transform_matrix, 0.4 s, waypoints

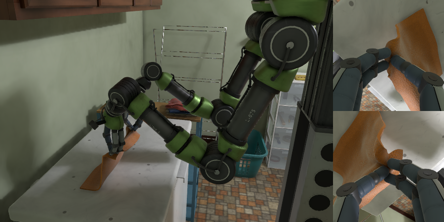R 560 -43 1025, 4 1 -100, -73 -69 -3, 0, tips 0 -8 145, 12 7 147, -12 -1 144. L 569 157 1025, 4 0 -100, 79 -61 3, 1, tips 0 12 145, 12 -5 146, -12 -6 147. Base. Camera 225 953 1496, 18 -92 -36, -98 -20 2
right matrix: 0.686 -0.726 0.042 0.560 -0.727 -0.687 0.005 -0.043 0.025 -0.034 -0.999 1.025; gripper: 0.000; thumb: 0.000 -0.008 0.145; index: 0.012 0.007 0.147; middle: -0.012 -0.001 0.144
left matrix: 0.609 0.792 0.042 0.569 0.793 -0.609 0.002 0.157 0.027 0.032 -0.999 1.025; gripper: 0.001; thumb: 0.000 0.012 0.145; index: 0.012 -0.005 0.146; middle: -0.012 -0.006 0.147
base: 0.000 0.000 0.000

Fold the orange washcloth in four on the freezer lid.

right matrix: 0.679 -0.718 0.154 0.519 -0.727 -0.687 0.003 -0.041 0.103 -0.114 -0.988 1.075; thumb: 0.000 0.006 0.138; index: 0.012 -0.007 0.141; middle: -0.012 -0.008 0.140
left matrix: 0.602 0.784 0.152 0.538 0.793 -0.609 -0.002 0.161 0.091 0.122 -0.988 1.075; thumb: 0.000 -0.004 0.138; index: 0.012 0.007 0.140; middle: -0.012 0.009 0.140
base: 0.000 0.001 0.000
